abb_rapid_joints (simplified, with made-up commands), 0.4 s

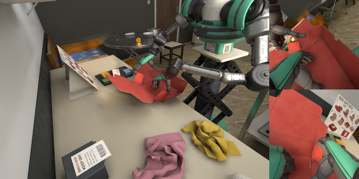R joints 46 30 -62 113 20 -91 73, 460 -34 886, -3 8 -100, 99 -13 -5, 96, tips 15 -36 107, 21 130 107, 4 130 108, -13 131 104, -31 125 83. L joints 25 42 -44 112 62 -61 -29, 393 70 817, 1 -1 -100, -30 95 -2, 83, tips 15 2 124, 21 -96 126, 4 -95 125, -12 -97 122, -28 -96 107. Torso joints 288. Base. Camera 717 743 1298, -18 -82 -54, -96 26 -8
T_ROB_R: MoveAbsJ [46.5,29.5,-61.9,113.4,19.7,-90.8,73.1], v10, fine, tool0;
T_ROB_R: g_MoveTo 96.0;
T_ROB_R: Set_thumb [15.0,-36.4,106.5];
T_ROB_R: Set_index [20.9,130.0,107.2];
T_ROB_R: Set_middle [3.6,130.5,108.0];
T_ROB_R: Set_ring [-12.7,130.8,104.3];
T_ROB_R: Set_little [-30.9,125.0,83.3];
T_ROB_L: MoveAbsJ [25.4,42.0,-43.9,111.7,61.7,-61.3,-29.3], v10, fine, tool0;
T_ROB_L: g_MoveTo 82.9;
T_ROB_L: Set_thumb [14.9,2.4,124.0];
T_ROB_L: Set_index [20.8,-95.8,125.6];
T_ROB_L: Set_middle [4.1,-95.3,125.2];
T_ROB_L: Set_ring [-12.4,-96.5,122.0];
T_ROB_L: Set_little [-27.6,-95.8,106.7];
Set_torso [288.1];
Set_base [0.0,0.0,0.0];

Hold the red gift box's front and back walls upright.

T_ROB_R: MoveAbsJ [43.1,31.5,-62.2,118.0,18.0,-92.2,76.4], v80, fine, tool0;
T_ROB_R: Set_thumb [14.9,-36.6,106.4];
T_ROB_R: Set_index [20.7,129.2,107.9];
T_ROB_R: Set_middle [3.7,130.6,108.0];
T_ROB_R: Set_ring [-12.6,130.9,104.2];
T_ROB_R: Set_little [-31.0,125.5,83.6];
T_ROB_L: MoveAbsJ [25.7,41.2,-44.8,110.1,61.0,-61.7,-29.3], v20, fine, tool0;
T_ROB_L: g_MoveTo 83.9;
T_ROB_L: Set_thumb [15.2,-1.0,124.5];
T_ROB_L: Set_index [20.9,-96.4,125.5];
T_ROB_L: Set_middle [2.3,-104.0,126.2];
T_ROB_L: Set_ring [-12.4,-96.7,121.9];
T_ROB_L: Set_little [-27.5,-97.5,105.8];
